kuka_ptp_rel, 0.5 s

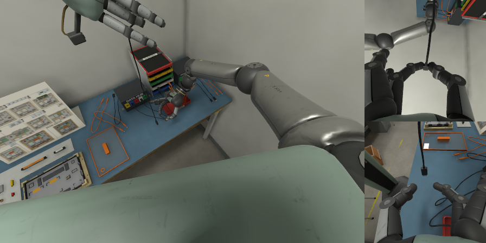R joints 71 16 -98 53 -62 48 97, 514 18 129, -44 69 -58, 84 54 0, 33, tips 0 -27 145, 23 103 129, 0 24 146, -23 103 129. L joints 134 52 -101 122 -41 20 30, 505 25 597, 35 -71 -61, 90 44 0, 5, tips 0 14 143, 23 -78 145, 0 -9 143, -23 -78 145. Torso joints 888. Base. Camera 120 -11 756, 47 -9 -88, -19 -98 0

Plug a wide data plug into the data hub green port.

R: PTP_REL {A1 -2.00, A2 -1.36, A3 3.44, A4 4.38, A5 0.60, A6 -5.64, A7 2.98}
L: PTP_REL {A1 -0.03, A2 0.04, A3 -0.04, A4 -0.05, A5 0.02, A6 0.03, A7 -0.08}
L: GRIP(0.0)
